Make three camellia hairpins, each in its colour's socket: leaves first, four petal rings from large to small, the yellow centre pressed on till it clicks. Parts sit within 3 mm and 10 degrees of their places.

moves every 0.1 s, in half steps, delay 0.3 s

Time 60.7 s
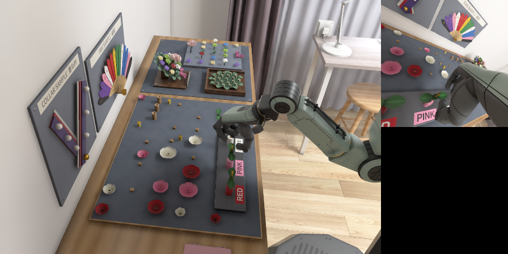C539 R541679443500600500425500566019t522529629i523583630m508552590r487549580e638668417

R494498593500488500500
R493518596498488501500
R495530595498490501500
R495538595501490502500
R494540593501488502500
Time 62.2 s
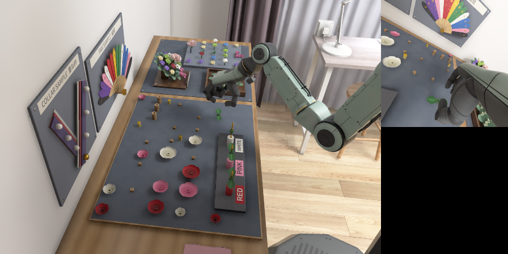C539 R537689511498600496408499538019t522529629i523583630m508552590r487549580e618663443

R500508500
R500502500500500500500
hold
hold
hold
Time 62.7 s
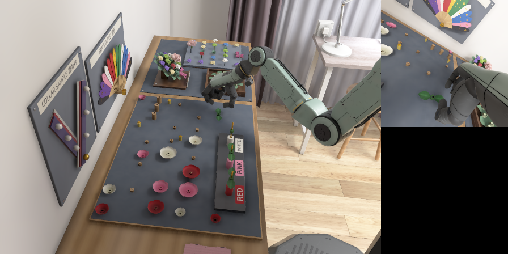C539 R536695517497600497406499535019t522529629i523583630m508552590r487549580e617662446

R502520499
R503536498
R503536500
R501526502
R502514499
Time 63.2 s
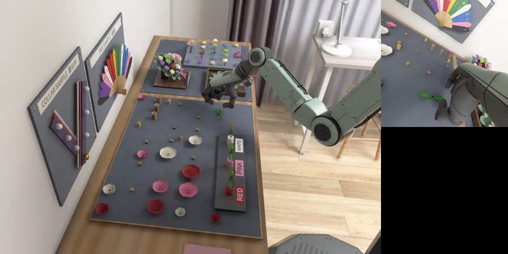C539 R537697517497600496406499535019t522529629i523583630m508552590r487549580e617662446

hold
hold
R500502500t500502500i500499500
Rt500505500i500495500
hold
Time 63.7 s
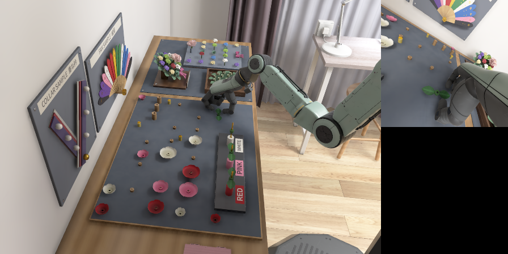C539 R537703517497600496406499535019t522529629i523583630m508552590r487549580e618662445

Ri500495500
Ri500495500
Rt500502500
Rt500502500i500495500
Rt500503500i500495500
Rt500504500
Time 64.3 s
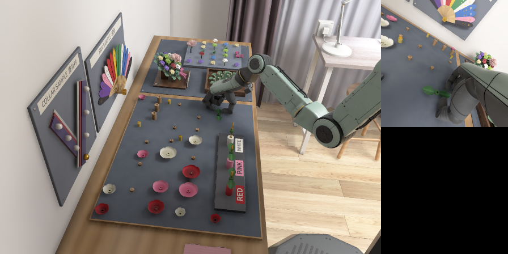C539 R537703517497600496406499535013t522533629i523578630m508552590r487549580e618662445

Rt500504500i500495500
Rt500499500i500499500
Rt501501499i501498499m500500498r500500498
Rt501502498i501497498m500499496r500500496
Rt501504499
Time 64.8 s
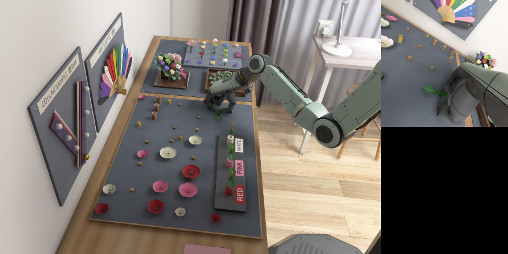C539 R537703517497600496406499535006t522537629i524572631m508552590r487549580e618662445

Rt500503499i500497499m500500496r500500496
Rm500500496r500500497
Rm500500496r500500497
R499498498m500500496r500501497
R501480494
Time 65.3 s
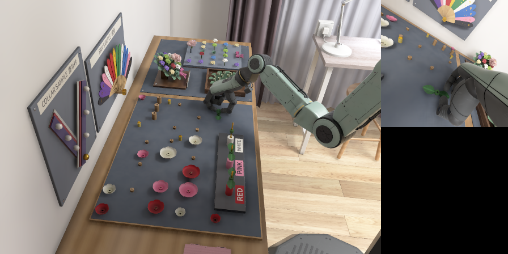C539 R537703517497600496406499535005t522537628i524571630m508552586r487549575e618662445

R502458486m500501497r500501497
R503440465502500499500
R506430439
R508430423502500499500
R509438417
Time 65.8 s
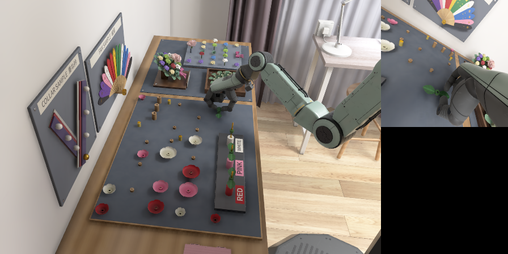C539 R537698516497600496406499535006t522537628i524571630m508552580r487550571e618663445

R508442413500500497500
R510446411500500497500
R510450411500500497500
R508454413
R507464424499500498500
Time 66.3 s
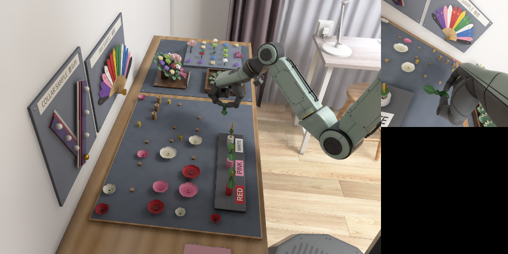C539 R540680496498600499407499536006t522537628i524571630m508553579r487550569e621665435

R507476437499500498500
R505492458
R503506478499500498500
R501508492
hold
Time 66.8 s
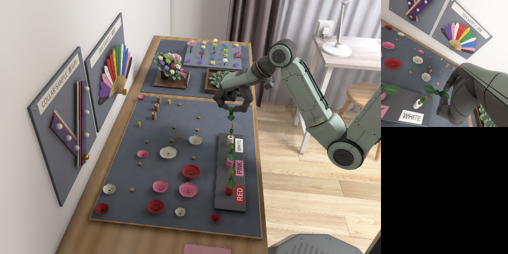C539 R542669474499600500407499536006t522537628i524571630m508553579r487550569e625667427

hold
hold
hold
R506504498
R510510497
R508514497
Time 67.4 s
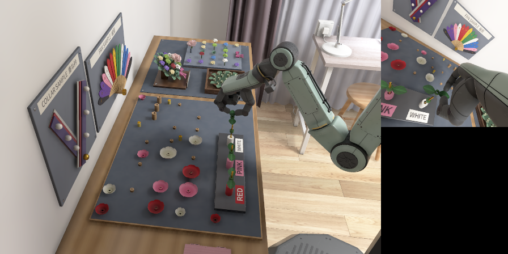C539 R543670471500600500407500536006t522537628i524571630m508553579r487550569e626667426

R504516499
R500516503
R495514504
R495510504
R498512504
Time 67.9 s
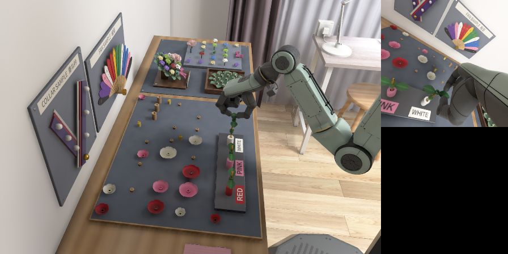C539 R544673470500600500407500536006t522537628i524571630m508553579r487550569e629668424

R500518500
R503524498
R503528498
R502528499
R500516500
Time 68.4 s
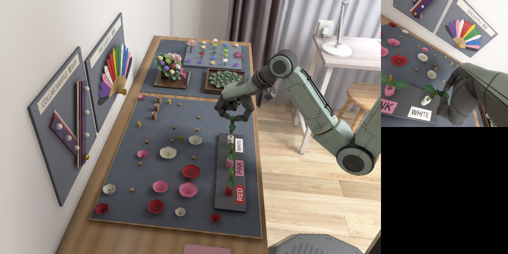C539 R543677471500600500407500536006t522537628i524571630m508553579r487550569e630668423

hold
R500500500
hold
Rm500501499r500501500
Rt500501500i500499500m500500499
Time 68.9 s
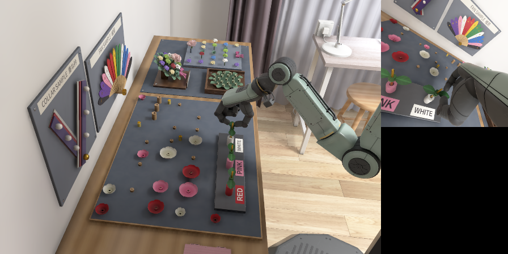C539 R544682471500600500407500536006t522537628i524571630m508553579r487550569e633668421

Rt500499500i500501500m500499500r500499500
Rm500499501r500499500
Rt500499500i500502500
Rt500497500i499505500m500500503r500499503
Rt500494500i499508500m500500507r500499506
Rt500496500m500500507r500499507
Rt500499500m500500506r500500506
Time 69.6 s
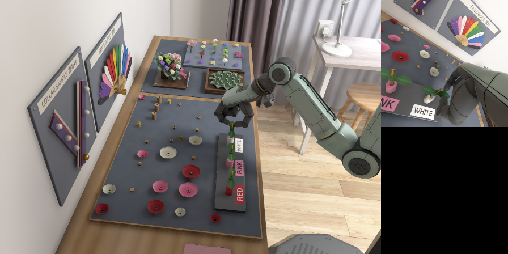C539 R544682471500600500407500536008t522536629i524573631m508552579r487550569e633668420

Rm499500504r500500504
R500498500r500500503
R500486500
R500474500m500500501
R500462500
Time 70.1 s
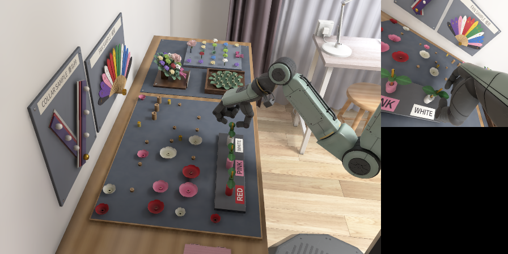C539 R544682471500600500407500536015t522532628i523580631m508552588r487548578e633668420

R500456500
R500460500
R500470500
hold
R500496500
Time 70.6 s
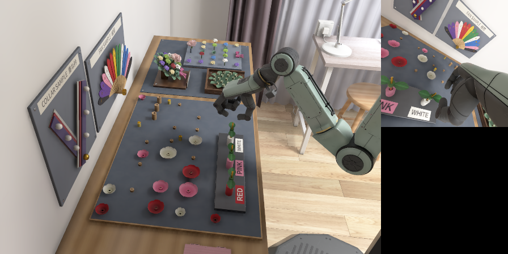C539 R544673471500600500407500536015t522532628i523581631m508552589r487548580e630668423

R500500500
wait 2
Rt500497505i499505507m500500505
Rt500485515i499518516m499506525
Rt500471520i503533518m499532550
Rt500464513i506534510m500561551
Rt498471504i507523502m502564532
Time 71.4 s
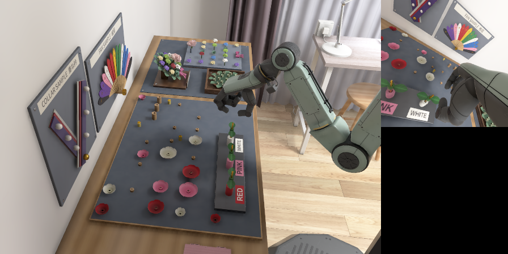C539 R544670471500600500407500536016t522531630i523582633m508552591r487548580e627668425

Rt497484499i506510499m502540508
Ri503504499m501518500
hold
R498498497t500501500i500497500m500497500
R487496483t500505501i500492501m500491500
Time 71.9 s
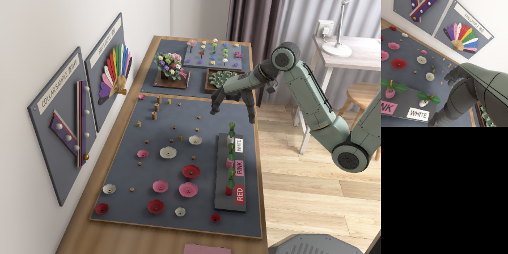C539 R544670471500600500407500536113t520489648i529624650m508619650r487548580e627668425

R471492466500498500500t500508501i500490501m500488500
R456486446t500510500i500490500m500489500
R445484432501498502500t500510500i500490500m500489500
R440482425t500510500i500490500m500489500
R437484425498496501500t500510500i500490500m500495500
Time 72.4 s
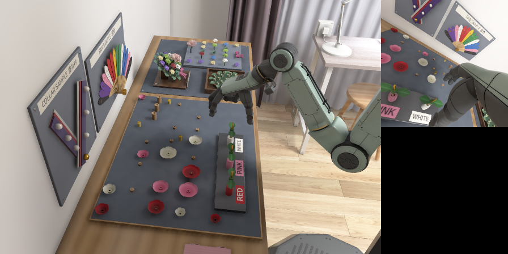C539 R541669467500600500407500536105t520493649i530617650m508616650r487548580e626667425

R437492425498496501500t500511500i500495500m500495500
R440504425t500504500i500496500m500496500
R445524432500498503500t500504500i500497500
R451546440500496503500i500498500m500499500
R466566456t500506500i500497500m500498500r500500497
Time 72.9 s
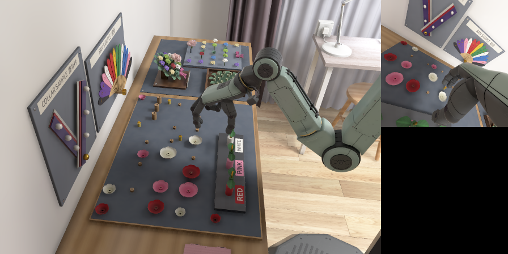C539 R524665447500600500406500534074t520509649i530602650m508603650r487548580e616666424

R479576473500498503500t500501500i501499500m500499500r499500500
R489570486500498503500t500503500i500498500m500498500
R496556495t500499500i501500500m500501500r500500502
R500538500m500501500
R501524502i500501500m500501500
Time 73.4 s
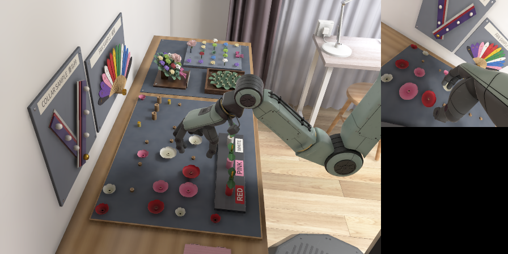C539 R512679432499600501405499532065t520515649i530598650m508598650r487548578e616666419

hold
R500502500
hold
R500500500500498500500
hold
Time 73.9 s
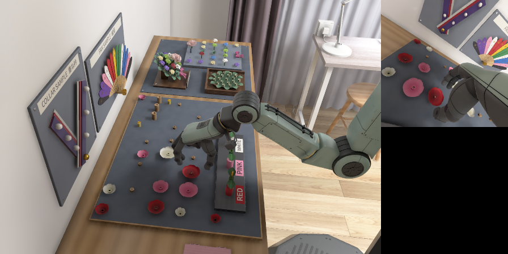C539 R511688432499600501405498531066t520514649i531599650m508599650r487548580e621667419

hold
R495508494
R487518487
R490526490
R496528495
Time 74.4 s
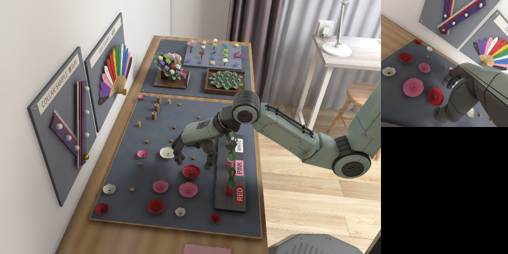C539 R511689432498600501405498530066t520514649i531599650m508599650r487548580e621667419

R499524498
R500516500
hold
hold
hold
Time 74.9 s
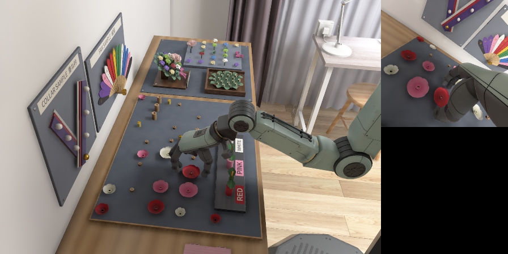C539 R509695430499600501405498530066t520514649i531599650m508599650r487548580e621667418

Rt500504500i500497500m500497500
Rt500507500i500493500m500493500
R500502500t500510500i500490500m500490500
Rt500510500i500489500m500489500
Rt500502500i500500499m500500499r500500499
Rt500506499i500500499m500500499r500500497
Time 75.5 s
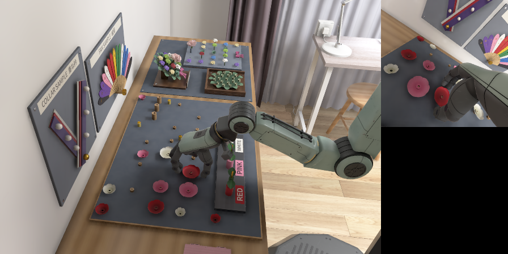C539 R510696430498600501405498530059t520517649i531596650m508596650r487548580e622667418

Rt500507499r500500496
Rt500508499i499496500m500496500r500500496
Rm500495499r500500497
Rr500500497
Rt501507499r500500497
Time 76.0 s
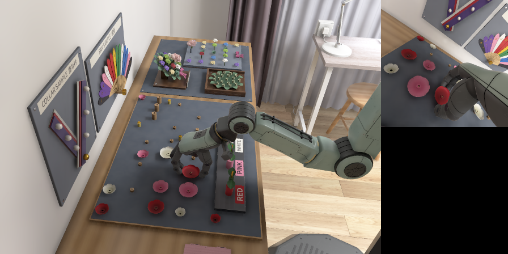C539 R510696430498600501405498530052t520521649i531592649m508593649r487548577e622667418

R502486499r500501497
R503466498500498500500r500501497
R514444492500496500500
R530426480500492500500m500496500r500501497
R546420467500490500500
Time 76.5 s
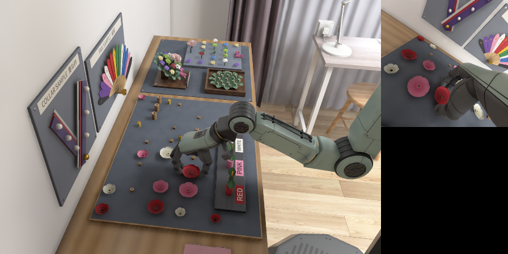C539 R510695430498600501405498530051t520521649i530591650m508592649r487549572e622667418

R558424458499490498500
R564434453499490498500r500502499
R564444453499490498500
R560454456500492497500
R550464464500492497500
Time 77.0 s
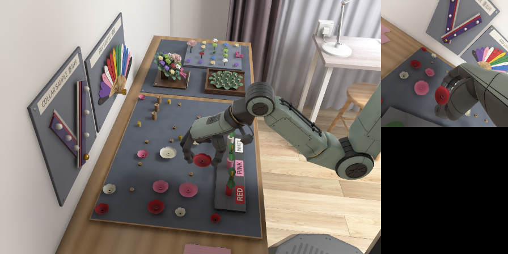C539 R517678424497600501403497525051t520521649i530591650m508592650r487550568e622667418

R538474473
R523484484499496498500
R511492491
hold
R502500499499500498500
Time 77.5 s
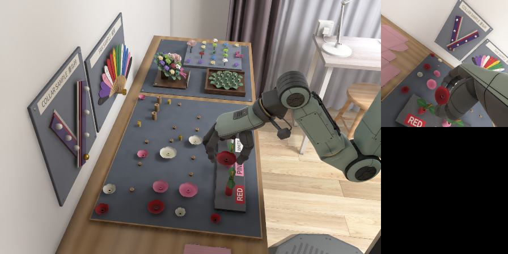C539 R534664413498600501402497517051t520521649i530591650m508592650r487552568e627668416

R500500500
hold
hold
hold
R510510490
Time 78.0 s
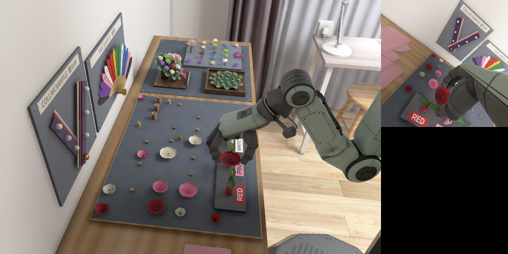C539 R535663411498600500401498516051t520521649i530591650m508592650r487552568e627668416

R519520483
R517528487
R506530495
R498526501
R497516502
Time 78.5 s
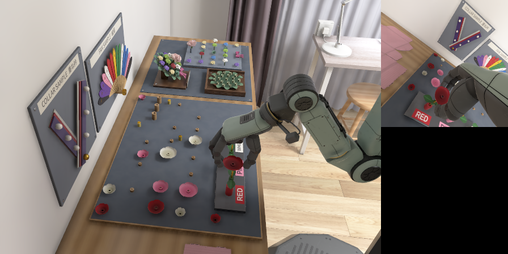C539 R538666409498600500401498516051t520521649i530591650m508592650r487552568e630668416

R498510504
R498510501
R500516500
R502522499
R502522499
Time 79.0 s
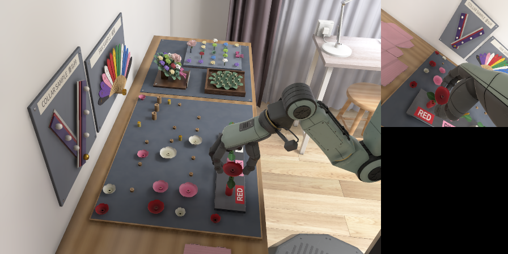C539 R538671409498600500401498516051t520521649i530591650m508592650r487552568e636668417

R502522499
R500514500
hold
hold
Rt500505499i500497500m500497499
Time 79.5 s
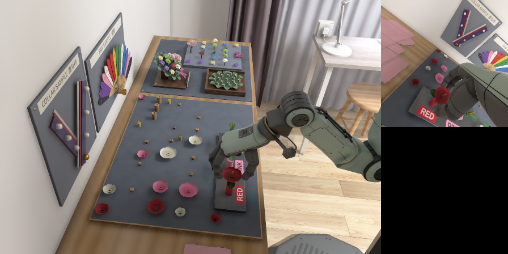C539 R538677409499600500401499516051t520521649i530591650m508592650r487552568e640668417

Rt500502500i500499500m500499500
Rt500499500i500501500m500501500
hold
Ri500501500m500501500
Rt500499500i500501500m500501500
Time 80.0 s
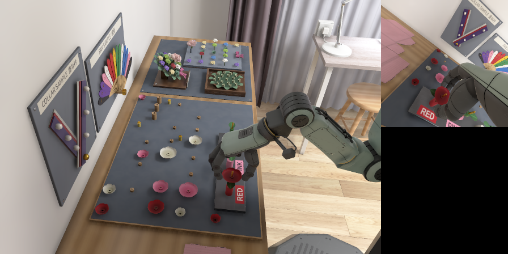C539 R538677409498600500401498516053t520520649i531592650m508592650r487552568e640668417

Rt500497500i500503500m500503500
Rt500494500i500506500m500505500r500498503
Ri500505500r500497507
Rr500497508
Rr500499507
Rr500499505
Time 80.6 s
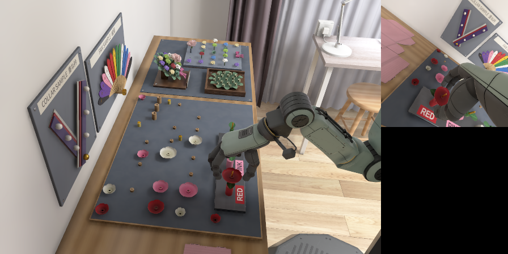C539 R538677409498600500401498516060t520517649i531596650m508596650r487552568e640668417

R500496500r500500503
R500478500500498500500r500500502
R496458501500494500500
R475444504500482500500
R451444508500472500500
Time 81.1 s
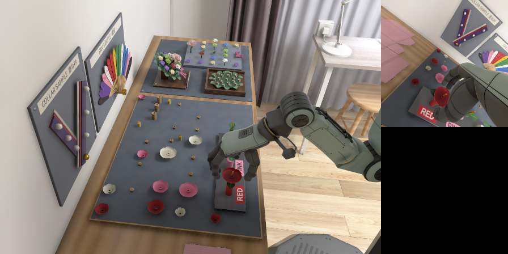C539 R538677409498600500401498516066t520514649i531598650m508599650r487548579e640668417

R426470512500468500500
R413504515500466500500
R413530515500466500500
R421550513500466500500
R442566510498468501500
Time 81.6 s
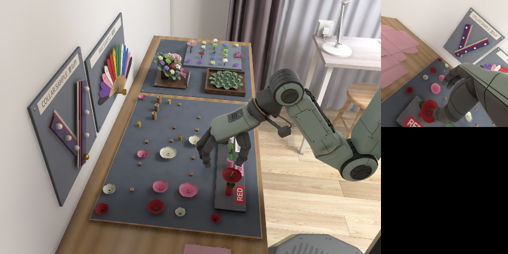C539 R528665411498600500400498497066t520514649i531598650m508599650r487549580e622667417

R459574506500472503500
R478568504500476503500
R491556502500482503500
R499540498500488503500
R500524500500492500500
